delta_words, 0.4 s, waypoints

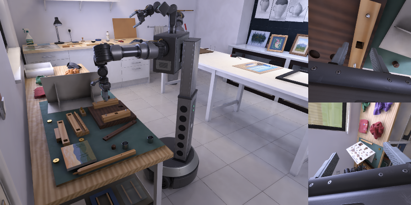R -207 145 2082, -80 50 -33, 25 78 57, 110. L -357 629 1383, 0 100 0, -51 0 86, 54. Base. Camera 736, 1 43 90, 100 -1 0

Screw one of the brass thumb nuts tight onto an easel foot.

R right 0 L right 72 up 75 away 97 tipaway 0 B500500500
